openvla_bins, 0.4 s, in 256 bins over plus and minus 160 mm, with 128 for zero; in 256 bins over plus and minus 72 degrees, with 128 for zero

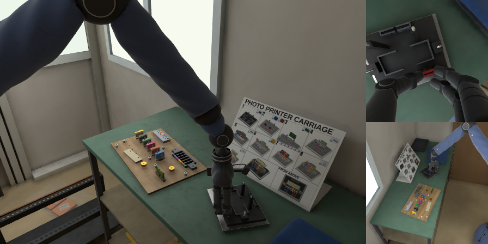R 140 285 935, 9 93 37, -21 38 -90, 17, tips 0 -19 175, 15 24 179, -15 18 177. Base. Camera 736, -1 -88 -47

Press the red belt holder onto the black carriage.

128 126 127 128 128 128 46 128 125 128 128 129 128 128 129 128 128 128 128
